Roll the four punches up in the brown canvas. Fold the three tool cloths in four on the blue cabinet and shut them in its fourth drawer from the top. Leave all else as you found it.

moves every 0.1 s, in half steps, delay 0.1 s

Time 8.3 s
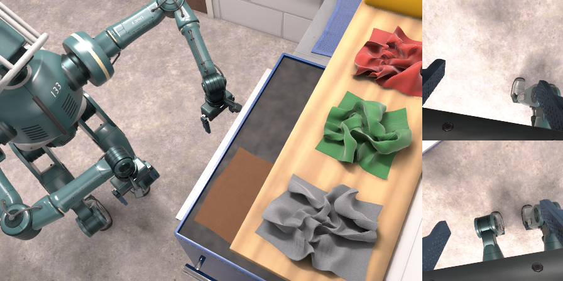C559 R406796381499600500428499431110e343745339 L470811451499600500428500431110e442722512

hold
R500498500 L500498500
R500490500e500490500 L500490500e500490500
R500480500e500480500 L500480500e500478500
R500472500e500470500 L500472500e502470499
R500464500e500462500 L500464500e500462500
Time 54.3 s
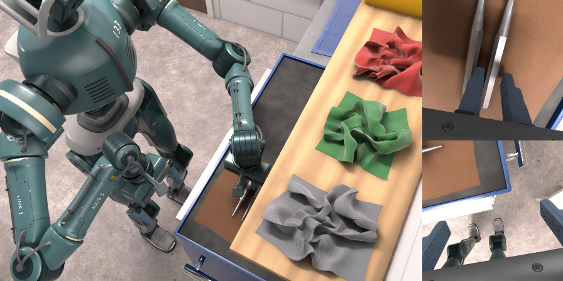C559 R445726342522597487450500413110e383704301 L495751362500600500413500550021e489711435

L515460514494500490500e524480521
L530470524492500486500e532478539
L547480533490500483500e532486551
L559486542489500481500
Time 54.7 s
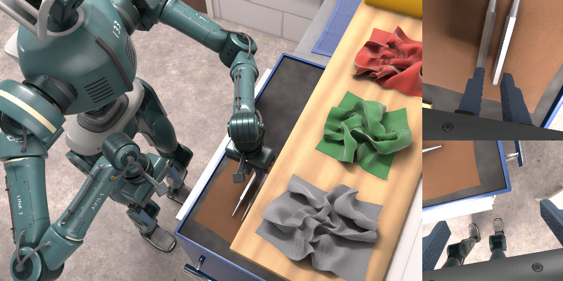C559 R445726342522597487450500413110e383704301 L501744367511599494414512550021e495707443

L572486548489500481500
L579488553489500481500
L584490553489500481500
L584494549489500481500
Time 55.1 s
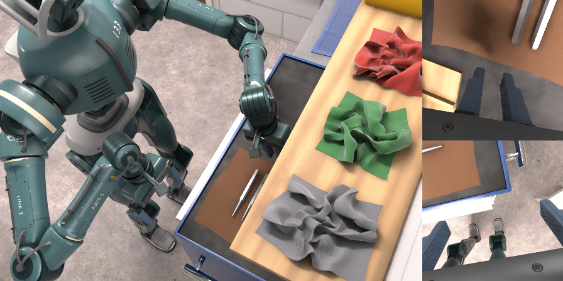C559 R445726342522597487450500413110e383704301 L518742378525596485417529548021e500707459

L582496545491500480500
L575498537492500482500
L571500531492500486500e500506539
L573504527493500488500
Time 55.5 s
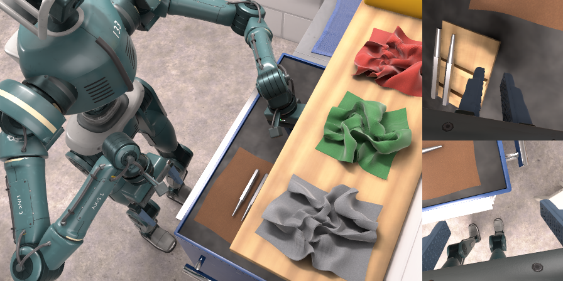C559 R445726342522597487450500413110e383704301 L535741387537590478422543545021e501707471

L576508523494500490500
L577510518494500490500
L576514516494500490500
L563514512494500490500
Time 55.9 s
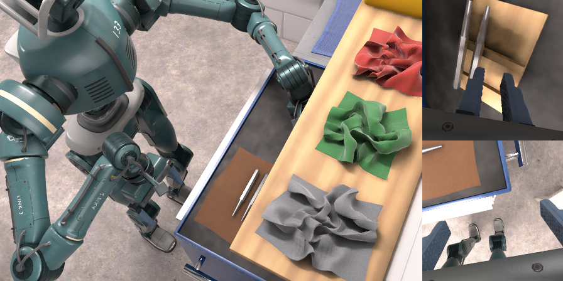C559 R445726342522597487450500413110e383704301 L552744391544586474426551543021e501707474

L543510507496500493500
L522504501498500497500
L506500499
hold
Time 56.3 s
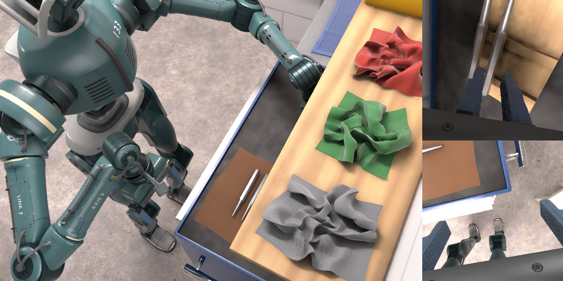C559 R445726342522597487450500413110e383704301 L559745392547584473428555542021e501708475

hold
L500502500
L502506499
L502510496
L504510495
L505510497
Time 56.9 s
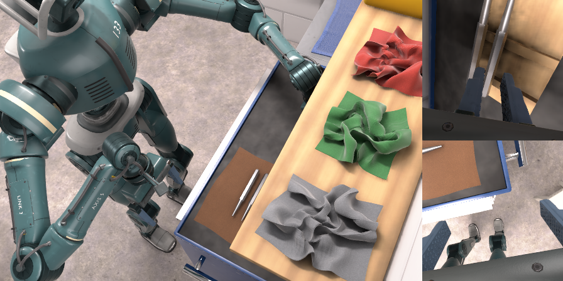C559 R445726342522597487450500413110e383704301 L559746392547584473427554542021e500708474

L506510499
L505510497
L505510497
L505510497
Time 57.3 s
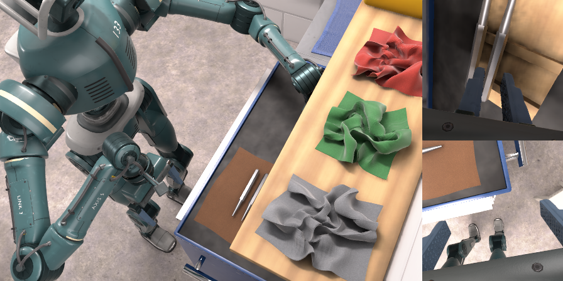C559 R445726342522597487450500413110e383704301 L560748391547584473427554542021e500709473

L505510497
L504508495
L505508497500498500500
L503508498
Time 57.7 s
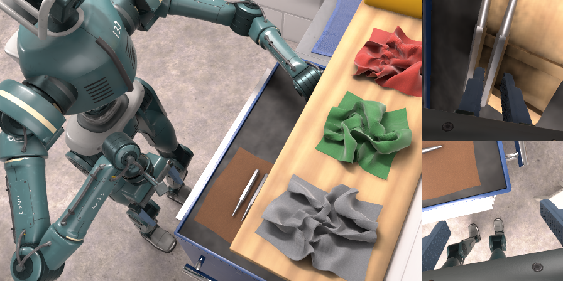C559 R445726342522597487450500413110e383704301 L561751390547584473427554542021e500709471

L502504499
hold
hold
L500498500500500500479
hold
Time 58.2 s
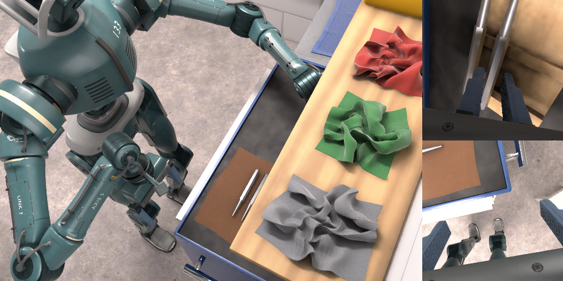C559 R445726342522597487450500413110e383704301 L562751390547584473427554542021e500709471

L500500500
hold
hold
hold
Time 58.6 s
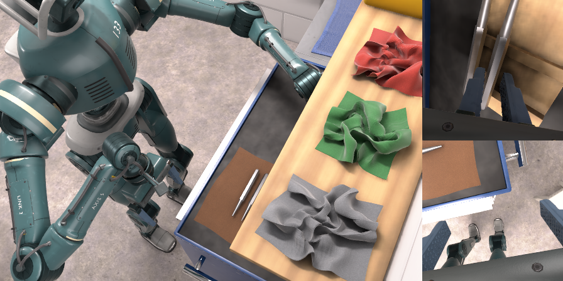C559 R445726342522597487450500413110e383704301 L562751390547584473427555542014e500709471

hold
hold
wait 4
L488492507
L472480516501502502500
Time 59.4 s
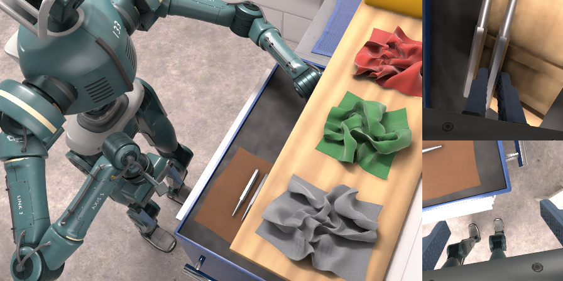C559 R445726342522597487450500413110e383704301 L560750391547584473427554542013e500709472

L452474521502502503500
L432476523505500509500
L422480517507500512500
L418484506505500513500
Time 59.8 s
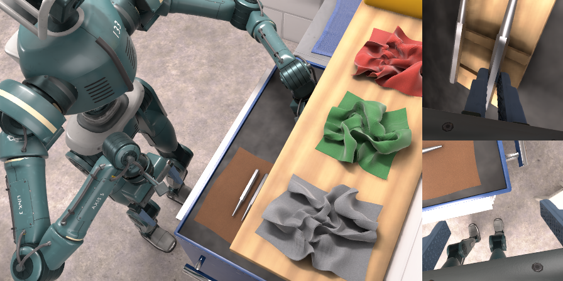C559 R445726342522597487450500413110e383704301 L547746395542587476425549544013e500709479

L423490494508500514500
L430494483509500516500
L434496469509500516500
L434496458509500516500
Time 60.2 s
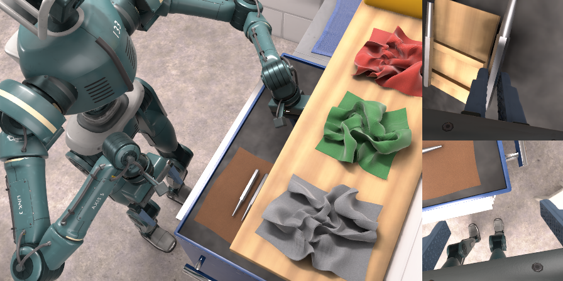C559 R445726342522597487450500413110e383704301 L531744392532593481420537546013e500710474

L433496449509500516500
L432498442510500517500
L435498440510500517500
L438498441507500517500
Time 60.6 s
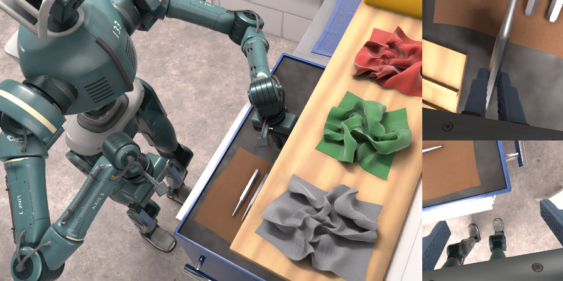C559 R445726342522597487450500413110e384704301 L516744380520597489416523549013e499709458

L442504444507500517500
L443510445509500516500
L446518446509500516500
L450528446509500516500
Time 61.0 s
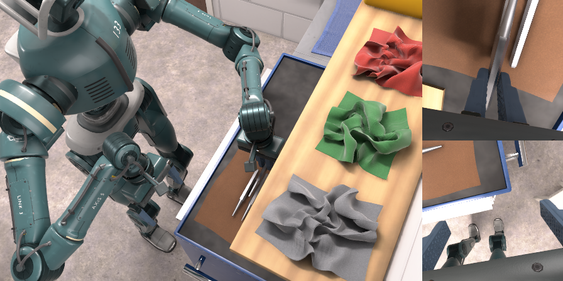C559 R445726342522597487450500413110e384704301 L503746367508600495414509550013e494709443

L461526456508500514500
L473520469503500510500
L487510485500500504500
hold
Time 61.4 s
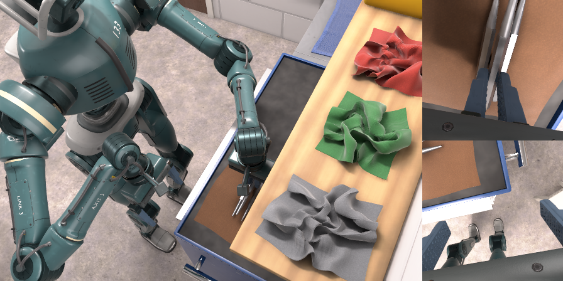C559 R445726342522597487450500413110e384704301 L497751360500600500413500550013e489709434

hold
hold
L500502500
hold
L502504499
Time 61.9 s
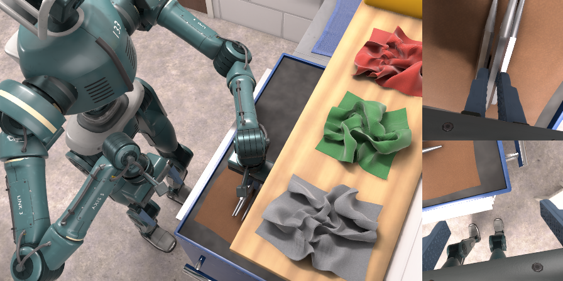C559 R445726342522597487450500413110e383704301 L497751360500600499413500550013e489709434

L502506499
L500506500
L500504500
L500504500
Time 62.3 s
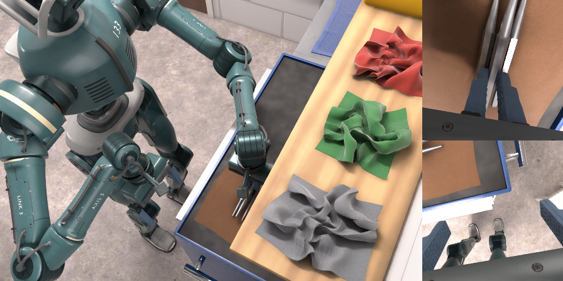C559 R445726342522597487450500413110e383704301 L497752360500600499413500550013e489709434

L500506500
L500506500
L502506499
L502504499503500501500
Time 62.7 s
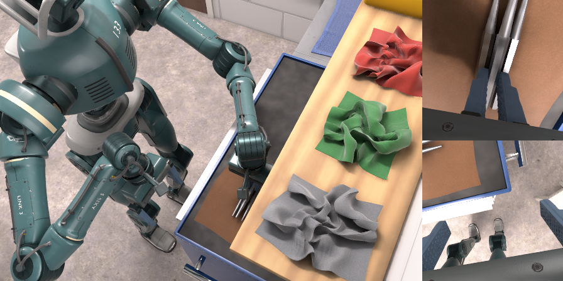C559 R445726342522597487450500413110e383704301 L497754360500600500413500550013e488710434

L500500500500500500500
hold
L500500500500500500500
hold
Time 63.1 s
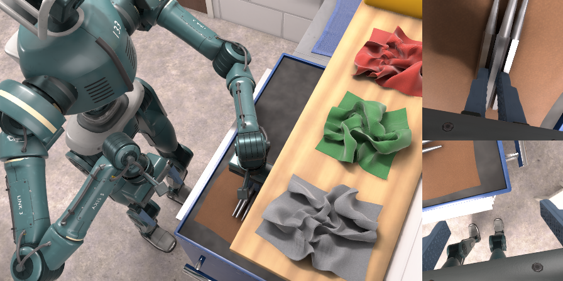C559 R445726342522597487450500413110e383704301 L497754360500600500413500550013e488710434

hold
hold
L500498500500500500510
L500498500500500500508
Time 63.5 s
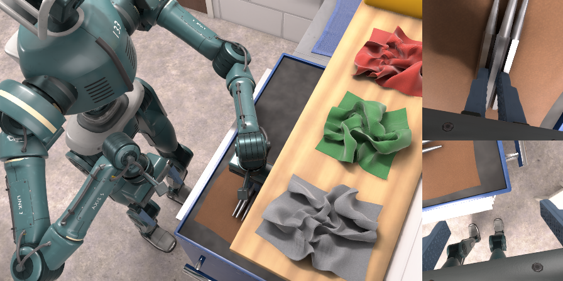C559 R445726342522597487450500413110e383704301 L497754360500600500413500550014e488710433

hold
hold
hold
hold
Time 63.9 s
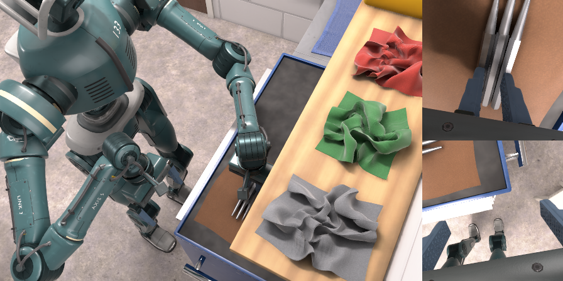C559 R445726342522597487450500413110e383704301 L497753360500600500413500550021e488710433

L503464505
L505434509
L504452507
L500486504
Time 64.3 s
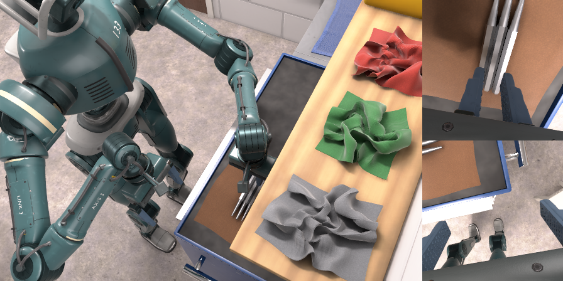C559 R445726342522597487450500413110e383704301 L498744361500600500413500550021e490706434

L500500500
hold
hold
L514498513497500495500
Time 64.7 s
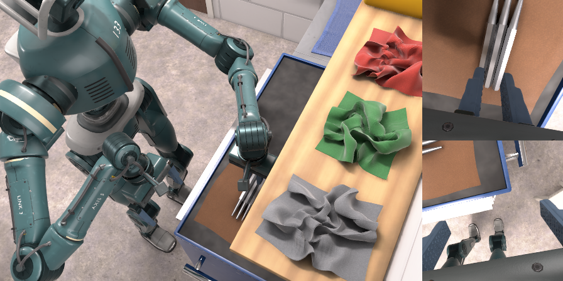C559 R445726342522597487450500413110e383704301 L498744361501600500413501550021e490706434

L529494527494500490500
L548494539491500484500
L562492547488500479500
L569492548487500478500
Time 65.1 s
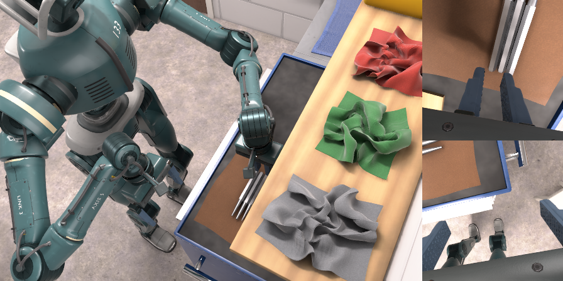C559 R445726342522597487450500413110e383704301 L508743369512599493414514549021e495708445

L571494547487500478500
L572496541487500478500
L573496538487500478500
L573496534487500478500
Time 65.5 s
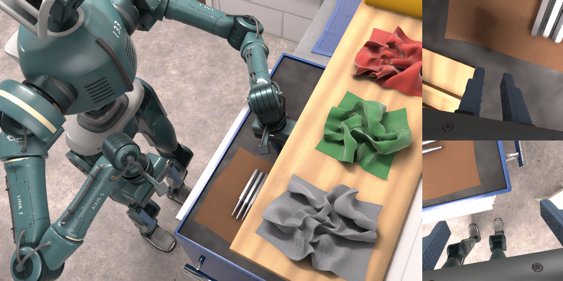C559 R445726342522597487450500413110e383704301 L524742379529594483418533547021e499709460

L574498531487500478500
L573500530489500481500
L573502527494500485500
L575506521495500487500
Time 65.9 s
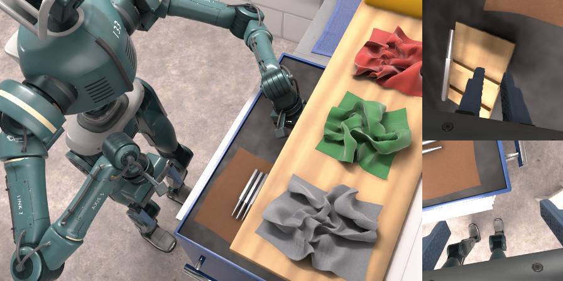C559 R445726342522597487450500413110e383704301 L540742385542588476424548544021e500709470

L579510517493500488500
L581512513491500489500
L579514512493500488500
L564512507495500491500
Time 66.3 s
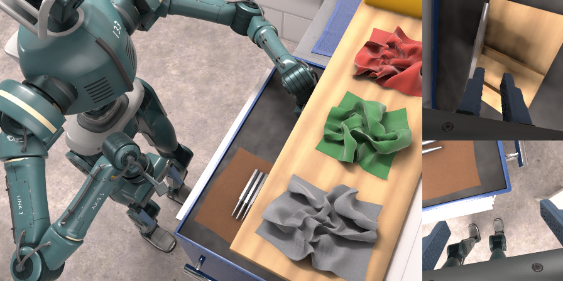C559 R445726342522597487450500413110e383704301 L560745389550582471430558541021e500709472

L545510502496500493500
L523504500
hold
hold
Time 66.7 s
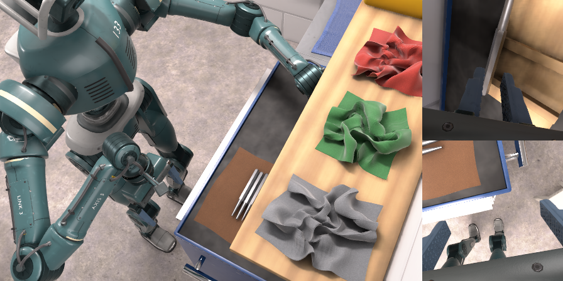C559 R445726342522597487450500413110e383704301 L564745389552580470431560540021e500709471

hold
L500502500
L503504498
L505508497
L504508495
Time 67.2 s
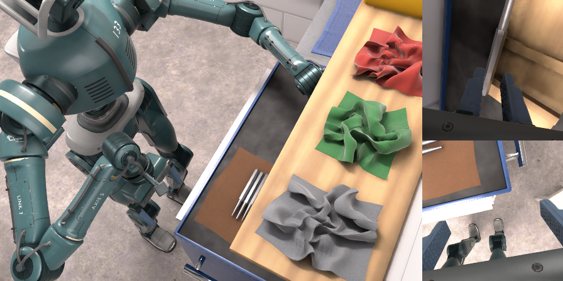C559 R445726342522597487450500413110e383704301 L565747388552580470431560540021e500709470

L504510495
L505510497
L505508497
L505508497500498500500
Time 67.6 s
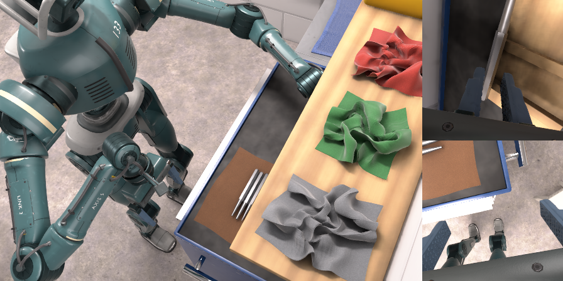C559 R445726342522597487450500413110e383704301 L566748388552580470431560540021e500709469

L507508496
L507508496
L505508497
L505508497
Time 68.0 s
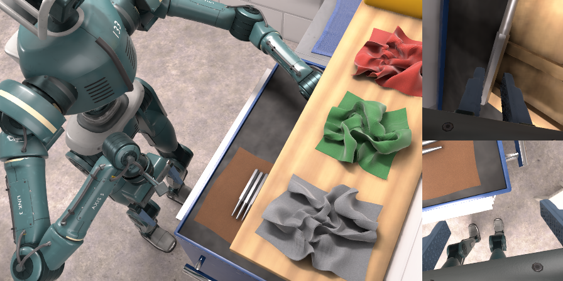C559 R445726342522597487450500413110e383704301 L567750387552580470431560540021e500710467

L505508497
hold
hold
hold
L500500500500500500479
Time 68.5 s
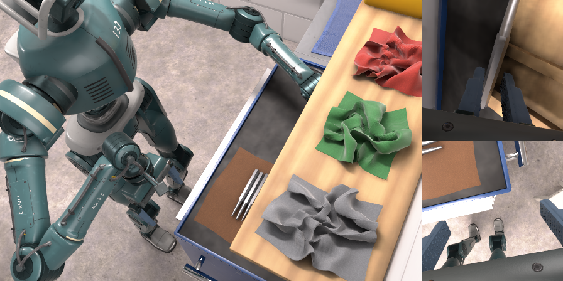C559 R445726342522597487450500413110e383704301 L568751386552580470431560540021e499710466

hold
hold
hold
hold
hold
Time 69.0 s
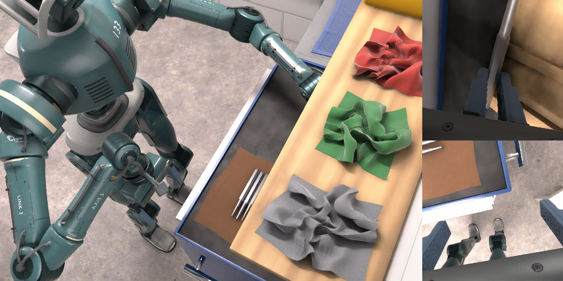C559 R445726342522597487450500413110e383704301 L568751386552580470431560540013e500710466

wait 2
L486492508
L469482518
L449474527503502505500
L427476533507502512500e502494547
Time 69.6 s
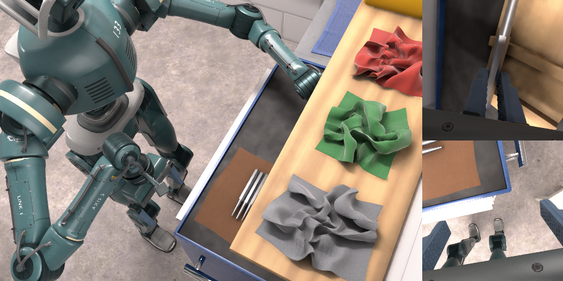C559 R445726342522597487450500413110e383704301 L559747391550582471429557541013e500710473

L413482530509500516500e502492540
L409488523509500516500
L415490512510500517500
L424492500510500517500
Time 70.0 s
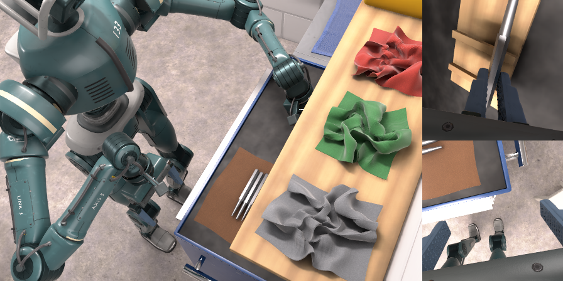C559 R445726342522597487450500413110e384704301 L542745395541588477424547545013e500709479

L432494482510500517500
L433496465510500517500
L430496448510500517500
L430496439510500517500
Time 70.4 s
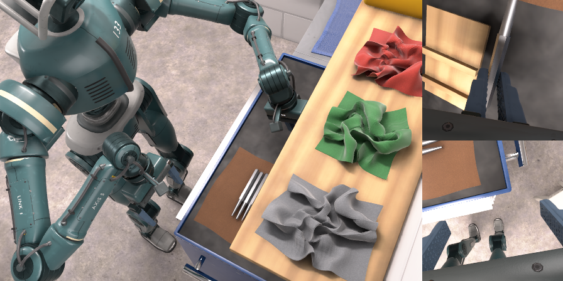C559 R445726342522597487450500413110e384704301 L527744388529594484419533548013e500709469

L431498433509500520500
L433498432508500518500
L434502434510500517500
L439506438510500517500
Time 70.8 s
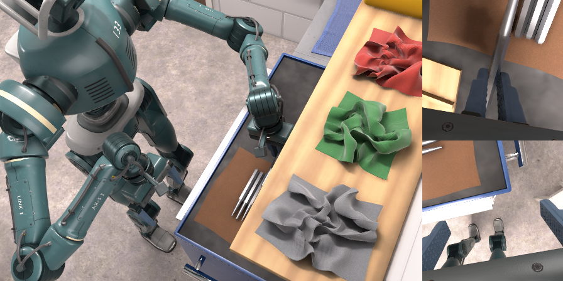C559 R445726342522597487450500413110e384704301 L512744374515598491415517550013e497709451

L442516439510500517500
L446526443510500517500
L457526453506500515500
L471520466503500510500
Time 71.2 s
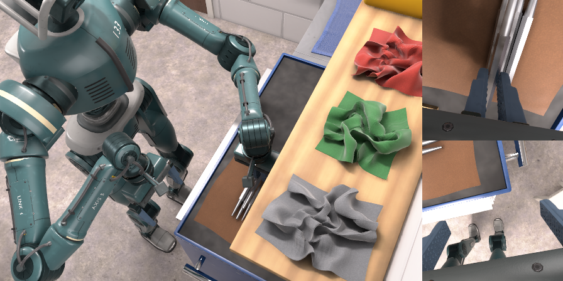C559 R445726342522597487450500413110e384704301 L500749361502600499414503550013e490708435

L486510483503500505500
hold
hold
L501500502
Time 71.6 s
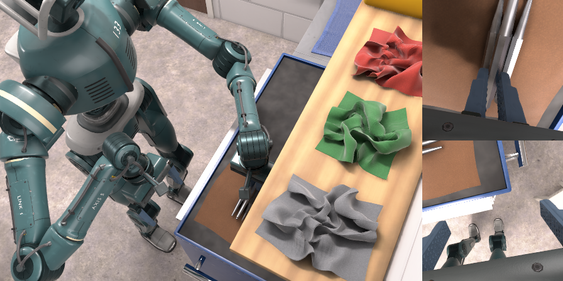C559 R445726342522597487450500413110e384704301 L499750359500600500414500550013e489708432

hold
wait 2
L500500500
L500502500
L500506500
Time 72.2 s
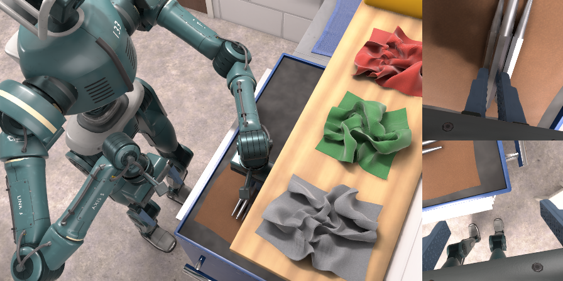C559 R445726342522597487450500413110e384704301 L499751359500600500414500550013e489708432

L502506499
L502506499
L500504500
L500506500
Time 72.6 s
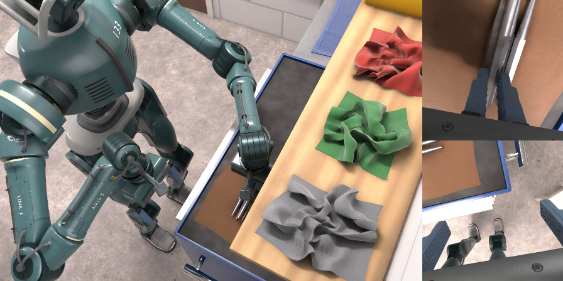C559 R445726342522597487450500413110e384704301 L499752359500600500414500550013e488708432

L500506500
L499506498
L499504498
L500506500498498501500
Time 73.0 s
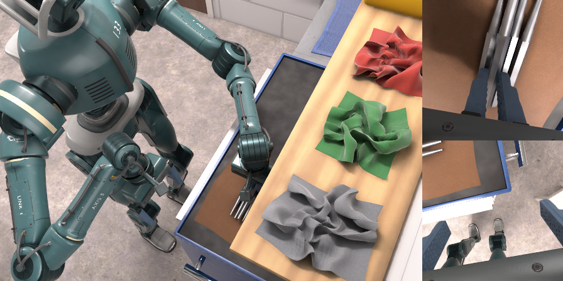C559 R445726342522597487450500413110e384704301 L499753359500600500414500550013e488709432

hold
L500500500500500500500
L500500500
hold
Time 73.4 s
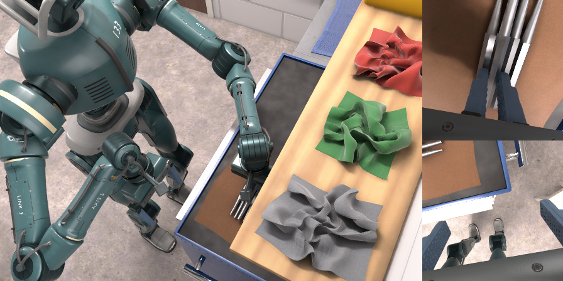C559 R445726342522597487450500413110e384704301 L499754359500600500413500550013e488709432

hold
hold
hold
L500498500500500500510
L501498502499500498508
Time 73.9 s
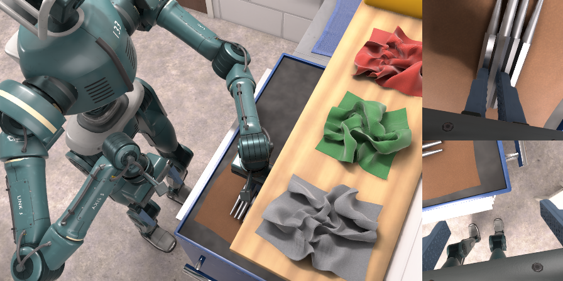C559 R445726342522597487450500413110e384704301 L499754359500600500413500550013e488709432

hold
hold
hold
hold
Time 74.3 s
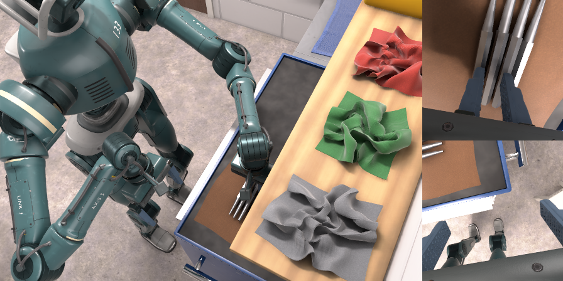C559 R445726342522597487450500413110e384704301 L499753359501600499413501550021e488709433

hold
R501500502499494503496 L499496498
R503502501499486503488e501484497 L499490498
R504504500499478505500e498472492 L500484500
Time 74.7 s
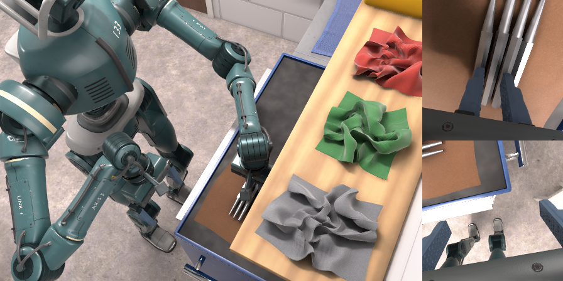C559 R446726342522597487453499412102e384703300 L499753359501600499413501550021e488709433

R504504502498472508492e499472491 L499482503501500502500
R506504503498470508500e502474492 L499482503
R508506502498470508492e503474494 L499482503
R509506504497470506500e506472494 L498482501
